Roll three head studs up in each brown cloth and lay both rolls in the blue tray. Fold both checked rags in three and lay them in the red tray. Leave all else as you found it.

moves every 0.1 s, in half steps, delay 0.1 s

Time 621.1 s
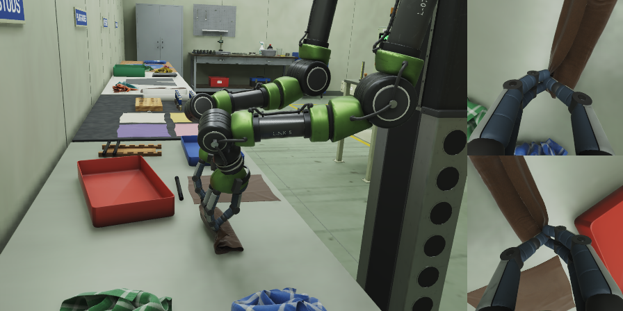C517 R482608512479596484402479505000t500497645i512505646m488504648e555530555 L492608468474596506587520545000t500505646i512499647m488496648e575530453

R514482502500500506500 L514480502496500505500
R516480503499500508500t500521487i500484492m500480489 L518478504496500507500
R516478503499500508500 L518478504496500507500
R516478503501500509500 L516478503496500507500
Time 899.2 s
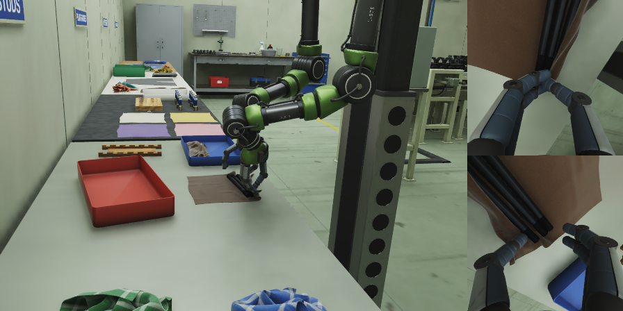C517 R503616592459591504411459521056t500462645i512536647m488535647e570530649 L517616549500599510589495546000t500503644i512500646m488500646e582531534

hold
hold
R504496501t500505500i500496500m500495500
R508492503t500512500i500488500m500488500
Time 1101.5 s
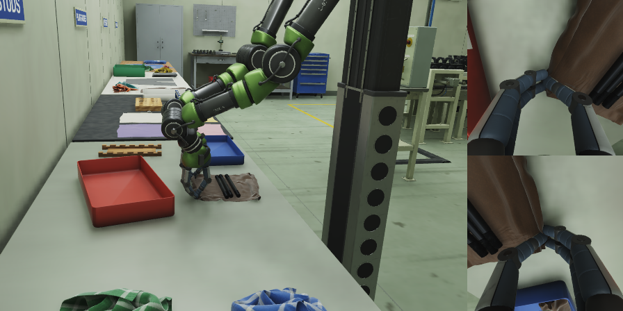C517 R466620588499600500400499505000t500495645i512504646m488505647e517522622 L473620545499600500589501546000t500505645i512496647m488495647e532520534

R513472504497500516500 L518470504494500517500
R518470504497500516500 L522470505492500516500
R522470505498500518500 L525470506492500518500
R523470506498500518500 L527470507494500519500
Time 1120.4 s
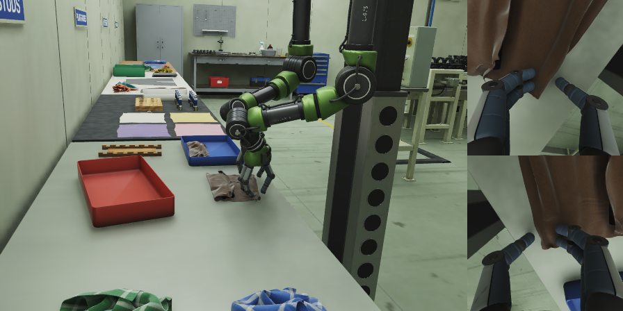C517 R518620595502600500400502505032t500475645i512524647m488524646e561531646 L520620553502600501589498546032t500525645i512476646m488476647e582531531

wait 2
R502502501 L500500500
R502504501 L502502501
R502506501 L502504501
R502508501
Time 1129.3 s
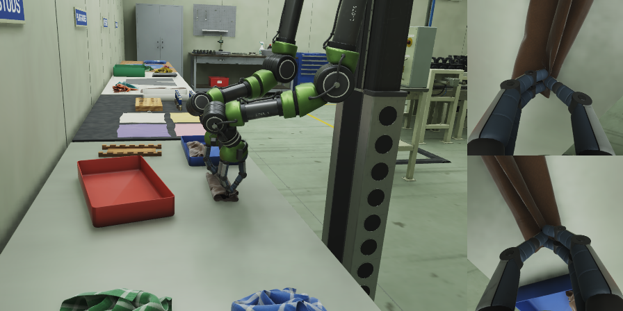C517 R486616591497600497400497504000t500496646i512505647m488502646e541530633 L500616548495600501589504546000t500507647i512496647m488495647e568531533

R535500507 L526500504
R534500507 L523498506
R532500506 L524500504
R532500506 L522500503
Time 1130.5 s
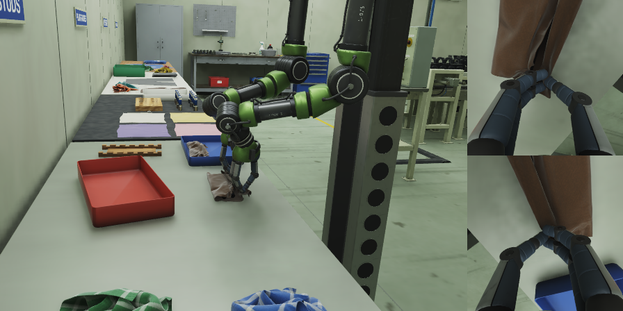C517 R500616593497600497400497505000t500496646i512505647m488502646e553531639 L509616550495600501589504546000t500507647i512496647m488495647e577531532

hold
hold
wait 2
L504498501
R504498501
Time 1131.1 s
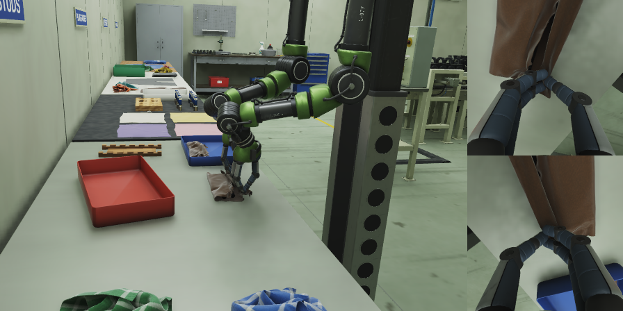C517 R501616593497600497400497505000t500496646i512505647m488502646e553531640 L510616550495600501589504546000t500507647i512496647m488495647e578531532

hold
hold
hold
hold
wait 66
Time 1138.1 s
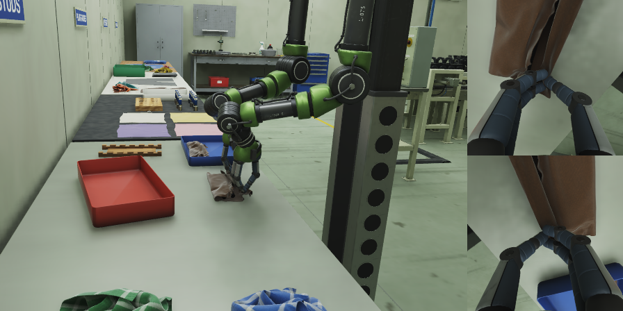C517 R501616593497600497400497505000t500496646i512505647m488502646e554531640 L510616550495600501589504546000t500507647i512496647m488495647e578531532

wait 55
R508498501501500503500 L506498500
R516494503501500504500 L512496502499500502500
R526490504500500506500 L518492504499500504500
R534486505499500508500 L520490504
R536484506499500510500 L518488504498500506500
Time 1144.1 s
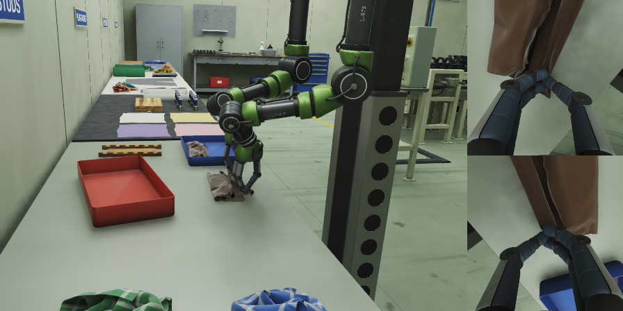C517 R503615594495600497400495505000t500496646i512505647m488502646e556531641 L511616551494600501589505546000t500507647i512496647m488495647e579531532

R530480504501500511500 L514486502498500506500
R522478503501500511500 L508486501496500505500
R515474501501500511500 L502484501496500505500
R508470501501500511500 L498484499
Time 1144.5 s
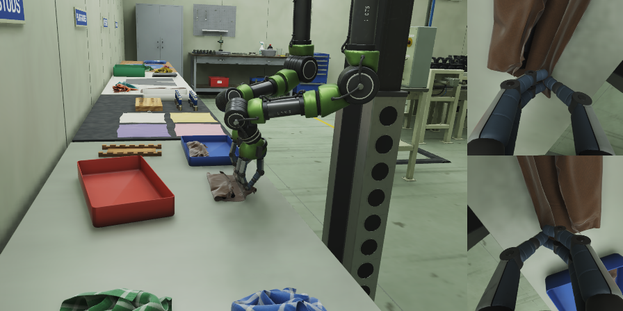C517 R507612594489599497401490504000t500496646i512505647m488502646e562531645 L513614551492600500588508546000t500507647i512496647m488495647e583531531

R504468501501500511500 L494484500498500506500
R502474501501500511500 L492490499
R498482499 L492494499
R492492497 L490498499
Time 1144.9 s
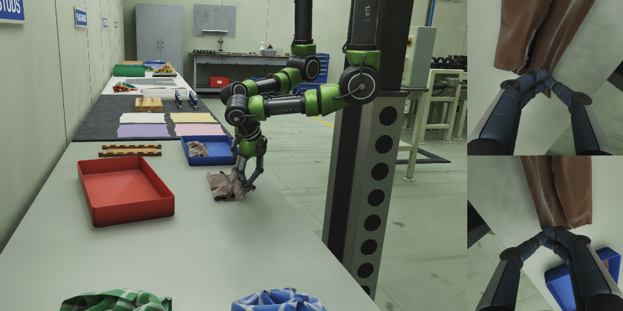C517 R508608594484599498401484504000t500496646i512505647m488502646e565530648 L512612551489599499588510546000t500507647i512496647m488495647e585531531

R484496497 L487498496
R474500496 L484498497
R466500495 L480498496
R456500492501500498500 L480500496
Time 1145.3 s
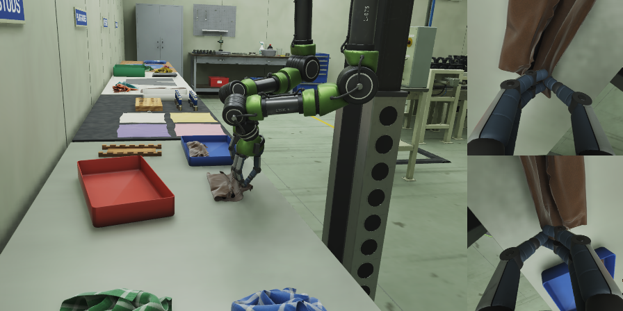C517 R505608594483598498402483504000t500496646i512505647m488502646e564530648 L510611550489599499588511546000t500507647i512496647m488495647e583531531

R450500492 L478500495
R452500493 L480500496
R460500493 L482498496
R474500496
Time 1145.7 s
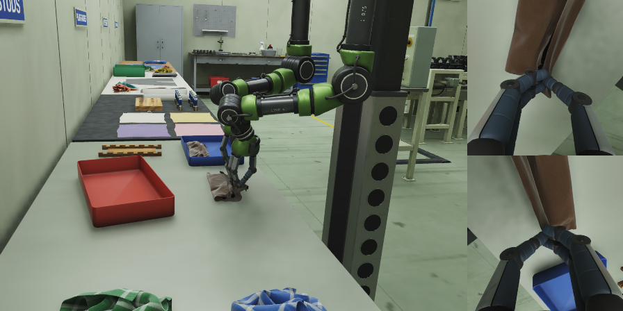C517 R497608592484599498401484504000t500496646i512505647m488502646e557531642 L506612550489599499588510546000t500507647i512496647m488495647e579531532

hold
hold
hold
hold
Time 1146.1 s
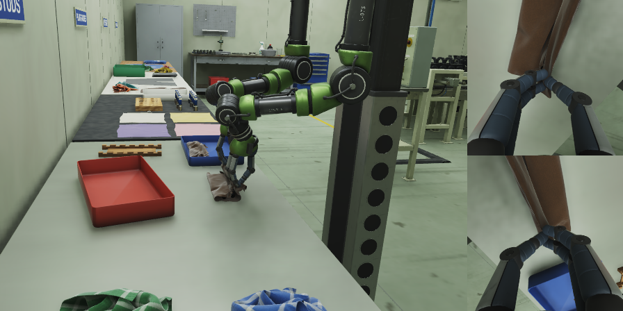C517 R495608592484599498401484504000t500496646i512505647m488502646e556531641 L505612549489599499588510546000t500507647i512496647m488495647e578531532

hold
hold
hold
L502500501
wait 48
R498500499498500499500 L500500500
R494502498499500497500 L498502499
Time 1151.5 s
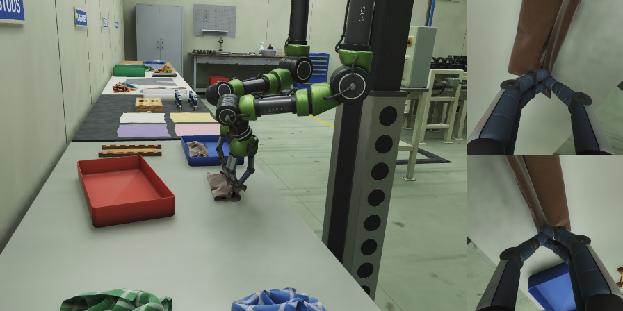C517 R495608592484599498401484504000t500496646i512505647m488502646e556531641 L505612550489599499588510546000t500507647i512496647m488495647e578531532

R488506498499500496500 L496504499501500498500
R484510497500500494500 L494506498
R480512498500500494500 L492506499501500496500
R478512497498500493500 L492508499501502496500
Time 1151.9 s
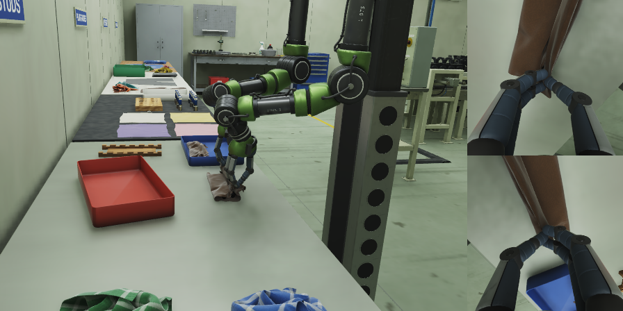C517 R493609591487599497401487504000t500496646i512505647m488502646e553531639 L504613549490599499588509546000t500507647i512496647m488495647e576531532

R480512498498500493500 L492506499501502496500
R480514498498500493500 L492508497501500496500
R482514496500500494500 L492506497501500496500
R482516496500500494500 L492508497501500496500
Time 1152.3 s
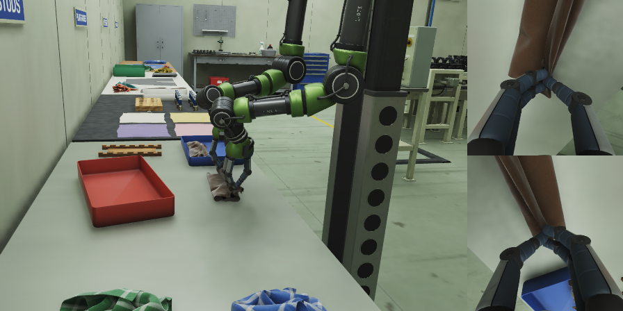C517 R489612591491599496401491504000t500496646i512505647m488502646e548531636 L503614549492600500589507546000t500507647i512496647m488495647e573531532

R482516496501500492500 L492508499501500496500
R484516497501500492500 L492508499501500496500
R486514498500500494500 L494506498
R490512499499500496500 L496504499
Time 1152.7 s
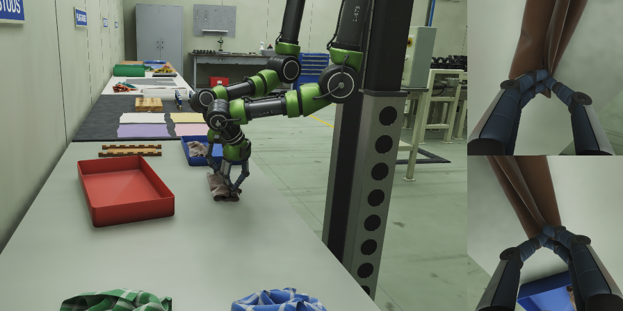C517 R487614590494600497400495504000t500496646i512505647m488502646e544531634 L501615549494600500589505546000t500507647i512496647m488495647e571531533

R494508500 L498502499501500498500
hold
hold
L502500501
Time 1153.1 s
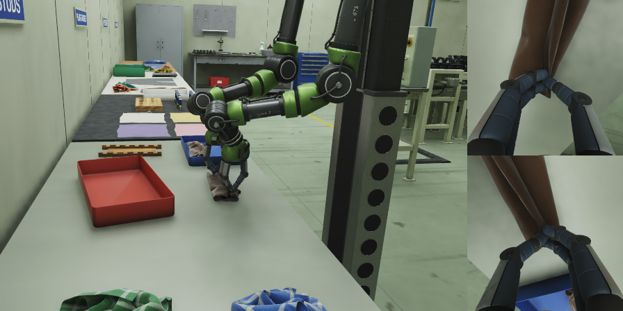C517 R486615590496600496400496504000t500496646i512505647m488502646e541530633 L501616549495600501589504546000t500507647i512496647m488495647e569531533

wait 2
R500496500 L500496500
R498492499 L500492500499500502500
R494486498 L496488499
R490484499 L494486498501500503500
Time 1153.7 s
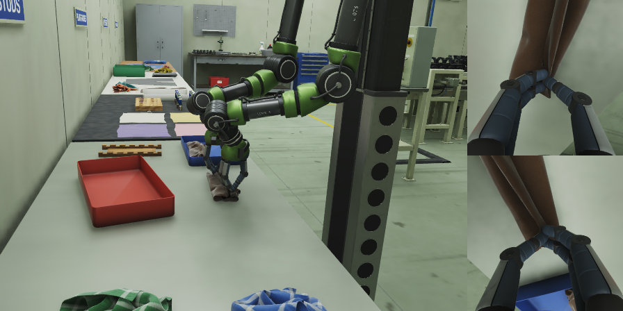C517 R485615590496600496400496504000t500496646i512505647m488502646e541530633 L500615549495600501589504546000t500507647i512496647m488495647e569531533

R488486498 L492488497501500503500
R486490498501500503500 L491492497
R486494498 L488496498499500502500
R484498497 L484498497
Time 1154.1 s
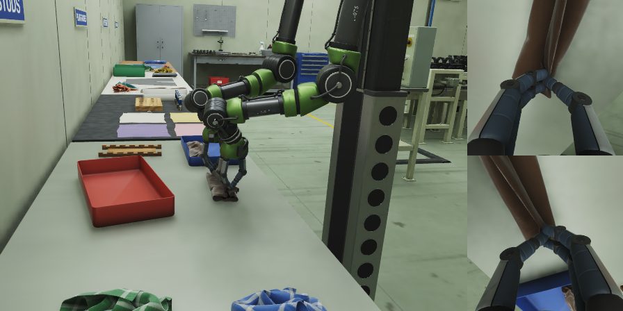C517 R483613590495600497400495504000t500496646i512505647m488502646e540530632 L499614548494600501589505546000t500507647i512496647m488495647e569531533

R482502496 L484498497
R482504496 L485500495501500498500
R482506496501500498500 L487502496
R484508497499500496500 L487504496501500496500
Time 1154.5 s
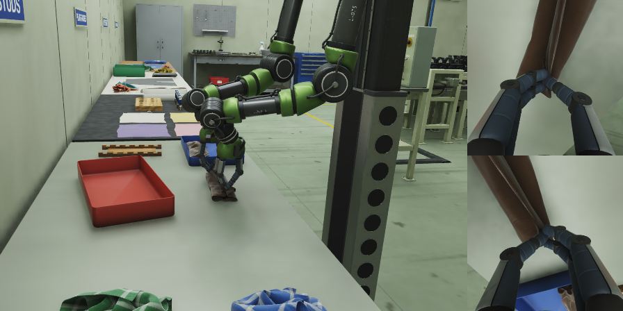C517 R480613589495600497400495504000t500496646i512505647m488502646e538530631 L496614548494600501589505546000t500507647i512496647m488495647e567531533

R486510498500500494500 L488508498504500495500
R488512498501502492500 L490510499504500495500
R492514499500500494500 L492512499504500495500
R494512500499500496500 L494510498
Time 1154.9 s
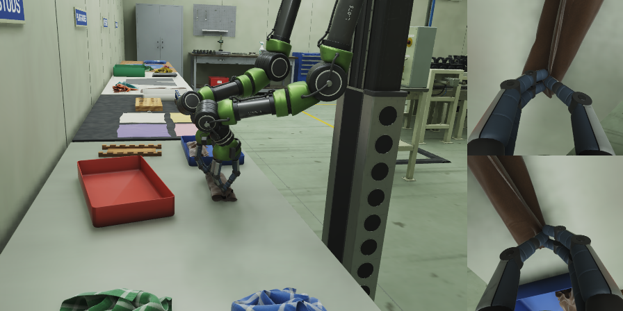C517 R478615588499600497400499505000t500496646i512505647m488502646e532528628 L494615548497600503589502546000t500507647i512496647m488495647e561530533

R497508501499500497500
hold
hold
L502500501
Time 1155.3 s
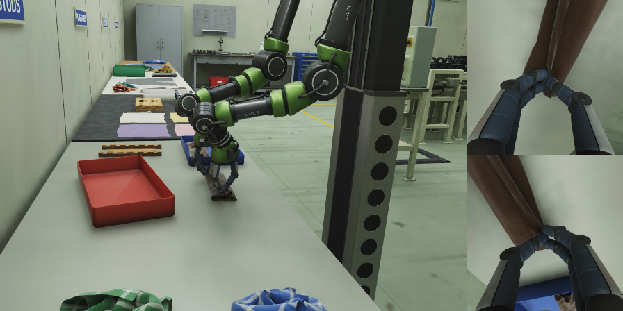C517 R477617588500600496400500505000t500496646i512505647m488502646e531528628 L493616547498600504589501546000t500507647i512496647m488495647e560530533

hold
hold
R498500499t500523487i500482491 L498500499i500519490
R496500501t500514491i500490494m500492495 L497498497t500484490i500511493m500512493
R494500500t500496497i500504498m500507499 L495498496t500501497i500496498m500496498
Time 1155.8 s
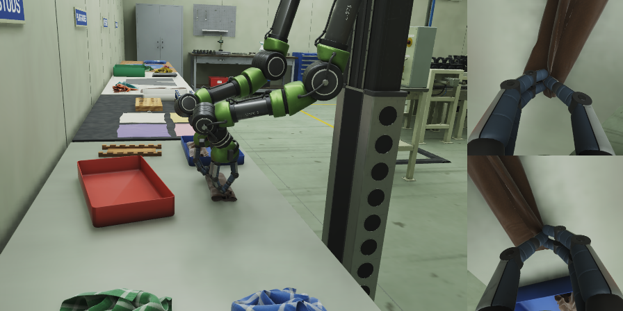C517 R477617588500600496400500505000t500496646i512505647m488502646e531528628 L493616547498600504589501546000t500507647i512496647m488495647e560529533

R491500501t500488499i500514500m500511500 L495498496t500512499i500486499m500486499
R491500501t500484501i500514501m500513501 L493498496t500515500i500484500m500484500
R491500501t500486502i500512501m500513502 L493498496
R493500502m500509501 L493498496i500494501m500494501
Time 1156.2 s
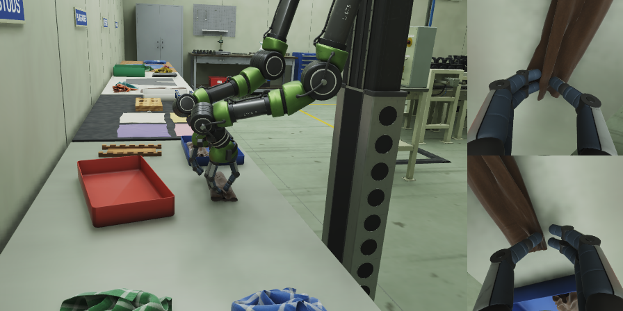C517 R475617588500600496400500505014t500484645i512516647m488513646e529527627 L492616547498600503589501546018t500518645i512483646m488483646e559529533

R494498500 L493498496t500501500
R496498501i500501500
Lm500501500
hold
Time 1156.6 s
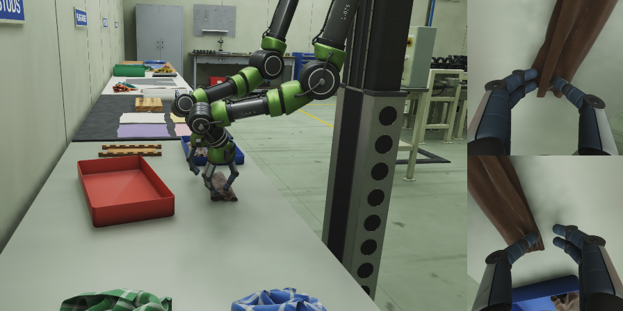C517 R474617588500600496400500505024t500479646i512520646m488520647e528527627 L491616546498600503589501546025t500521645i512479647m488479647e557529533

Li500501500
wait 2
R498498499 L497498501
R492498497501500503500 L492498499497500501500
R487498496500500506500 L486498498497498503500
R482500496501500509500 L482498496496498505500
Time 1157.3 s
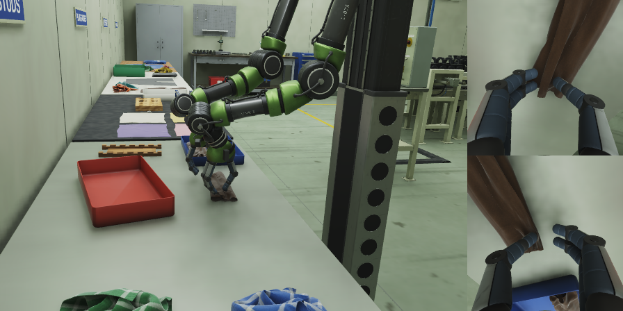C517 R473617588500600497400500505024t500479646i512520646m488520647e527527626 L490616546497600503589501546024t500521645i512480647m488480647e557529533

R482498496500500513500 L483496494495498509500
R484494497499500515500 L485492493494498513500
R489484501498498520500 L489484490494496519500
R492472506496498524500 L494476485492494523500
